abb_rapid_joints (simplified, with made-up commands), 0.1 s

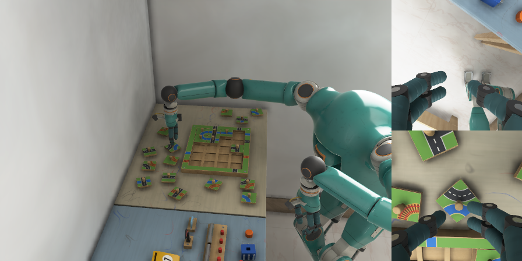R joints 84 72 -39 56 78 -97 116, 600 -498 52, -1 1 -100, -41 -91 0, 27, tips 0 -23 145, 12 21 147, -12 21 147. L joints 96 86 -50 129 -78 97 -21, 403 242 140, 0 1 -100, 0 -100 -1, 27, tips 0 23 145, 12 -21 146, -12 -21 146. Torso joints 352. Base. Camera 1078 1054 1199, -29 -77 -56, -93 37 -2
T_ROB_R: MoveAbsJ [84.1,71.7,-39.3,56.0,77.6,-96.9,115.5], v10, fine, tool0;
T_ROB_R: g_MoveTo 27.0;
T_ROB_R: Set_thumb [0.0,-22.8,145.3];
T_ROB_R: Set_index [11.5,21.4,146.8];
T_ROB_R: Set_middle [-11.5,21.2,146.9];
T_ROB_L: MoveAbsJ [96.4,85.7,-49.6,129.5,-78.0,96.9,-20.8], v10, fine, tool0;
T_ROB_L: g_MoveTo 27.1;
T_ROB_L: Set_thumb [0.0,23.0,145.3];
T_ROB_L: Set_index [11.5,-21.2,146.1];
T_ROB_L: Set_middle [-11.5,-21.2,146.1];
Set_torso [352.0];
Set_base [0.0,0.0,0.0];

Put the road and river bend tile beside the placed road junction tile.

T_ROB_R: MoveAbsJ [84.0,71.3,-39.4,55.6,77.1,-96.2,115.4], v50, fine, tool0;
T_ROB_R: g_MoveTo 27.1;
T_ROB_R: Set_thumb [0.0,-22.9,145.3];
T_ROB_R: Set_index [11.5,21.5,146.7];
T_ROB_R: Set_middle [-11.5,21.3,146.8];
T_ROB_L: MoveAbsJ [96.4,85.7,-49.6,129.5,-77.9,96.9,-20.9], v10, fine, tool0;
T_ROB_L: g_MoveTo 27.3;
T_ROB_L: Set_thumb [0.0,23.3,145.5];
T_ROB_L: Set_index [11.5,-21.7,146.0];
T_ROB_L: Set_middle [-11.5,-21.7,146.0];
